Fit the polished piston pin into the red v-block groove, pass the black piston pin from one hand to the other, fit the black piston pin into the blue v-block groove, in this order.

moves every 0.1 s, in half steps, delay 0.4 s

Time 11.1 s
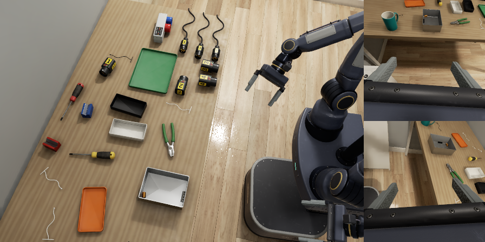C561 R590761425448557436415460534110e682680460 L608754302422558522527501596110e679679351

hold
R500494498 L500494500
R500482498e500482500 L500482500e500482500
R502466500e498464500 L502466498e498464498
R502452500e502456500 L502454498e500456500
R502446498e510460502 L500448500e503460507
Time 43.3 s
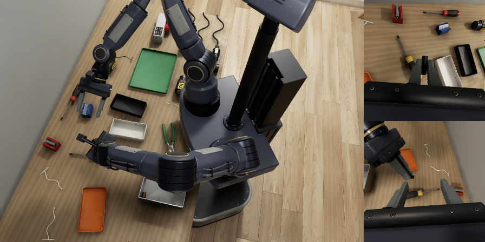C561 R420752401470562427405483524064e489674485 L427776382460575552557476578011e506685319

R455454568 L484510548482522523500
R468466550 L484510548482522521500
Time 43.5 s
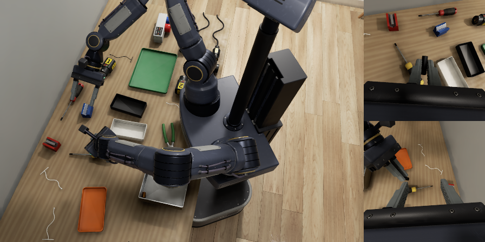C561 R414746410470562427405483524064e493672485 L425777388457575551565487574011e503686322

R481478531 L484510548480522521500
R492488513 L484510548480522523500
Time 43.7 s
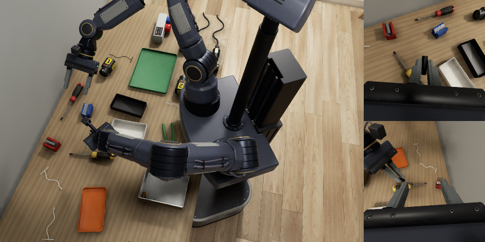C561 R409740419470562427405483524064e494673487 L422778393455574550572498569011e500686327

L485510546480522523500
L485510546480522521500
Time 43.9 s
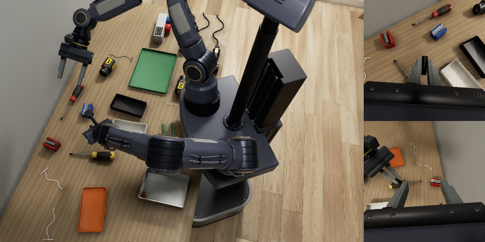C561 R404736426470562427405483524064e493673487 L420780399453574548578509562011e498687333

L484508548480522521500
L484510550478522521500
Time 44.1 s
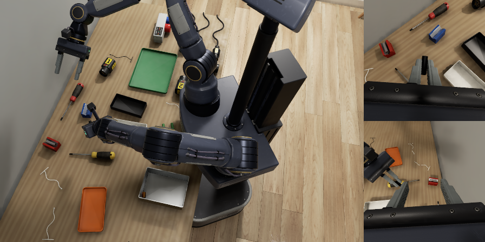C561 R402734429470562427404483524064e493674488 L418781404451574547582520554011e496688339

L484510548478522521500
L484510550478522521500
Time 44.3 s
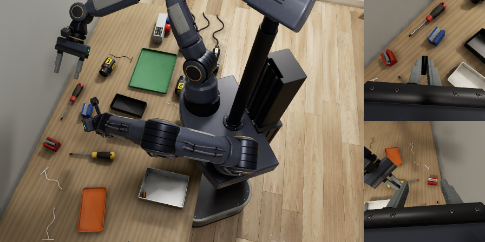C561 R402734429470562427405483524064e492674488 L416783409449573546584531545011e494688345

L484512550478520521500
L481518554478520521500
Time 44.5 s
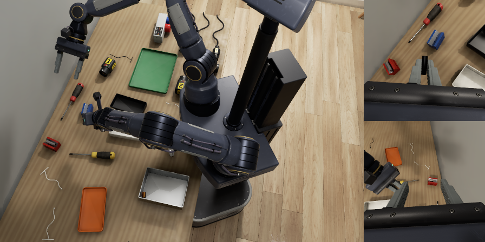C561 R402734429470562427405483525064e492674488 L414784415447572544585540535011e493690351

L476526559478522521500
L473542556481518517500
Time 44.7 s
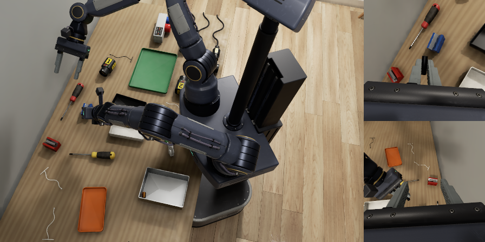C561 R402734429470562427405483525064e492674488 L412785421445572543584549524011e492691358

L472554548486514514500
L479548531493508507500
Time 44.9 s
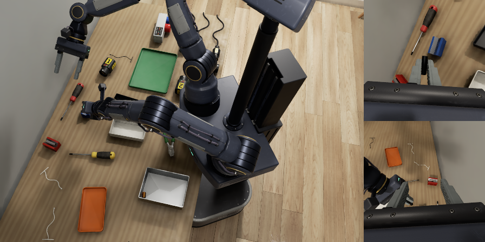C561 R402734429470562427405483525064e492674488 L410787426443571541581557513011e492693366

L488534512497502504500
L496516501
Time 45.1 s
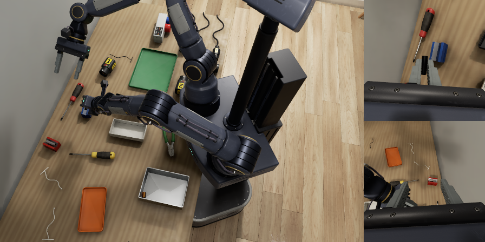C561 R402734429470562427405483525064e492674488 L407791433441570540577563502011e491697373

hold
L502498498
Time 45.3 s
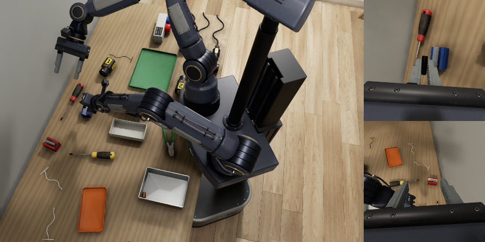C561 R402734429470562427405483525064e492674488 L403797438440570539575566495011e489704380

hold
hold
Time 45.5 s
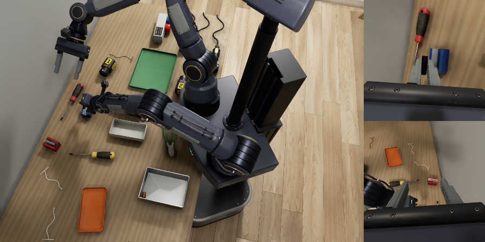C561 R402734429470562427405483525064e492674488 L402800439440570539574567494011e488709382

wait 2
R505496497 L503496496
hold
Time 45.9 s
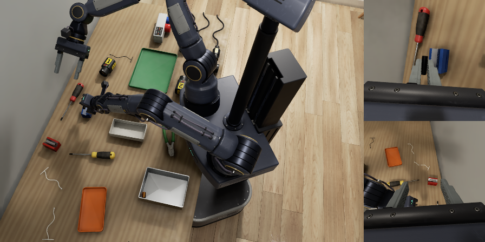C561 R402734429470562427405483525064e493674488 L402801439440570539574567494011e488710382

L502498498
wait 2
L500506502
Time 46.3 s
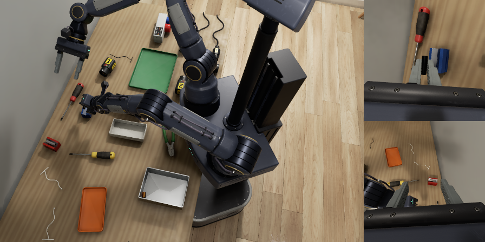C561 R402734429470562427405483525064e493674488 L402800439440570539574567494011e488709382

L497514504
L493526505
L491532507
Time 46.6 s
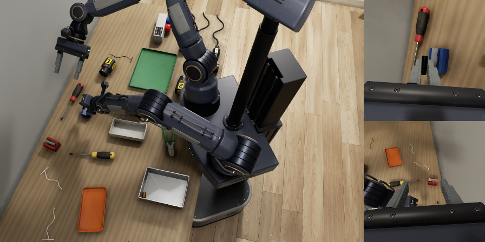C561 R402734429470562427405483525064e493674488 L402801439440570539574567494011e488709382

L493532507
L495520505
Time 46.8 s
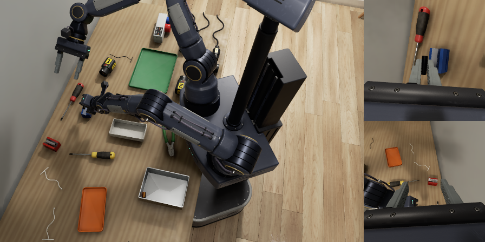C561 R402734429470562427405483525064e493674488 L402801439440570539574567494011e488710382

L497514504
L498510502
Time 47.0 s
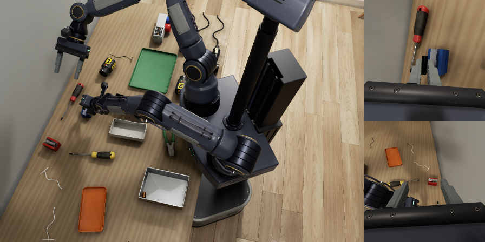C561 R402734429470562427405483525064e493674488 L401804440440570539574567494011e487713383

L500506500
L500502500
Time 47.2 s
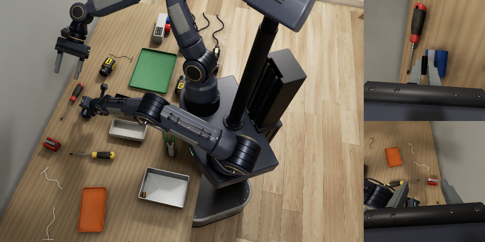C561 R402734429470562427405483525064e493674488 L400808441440570539574567494011e486717384

hold
hold
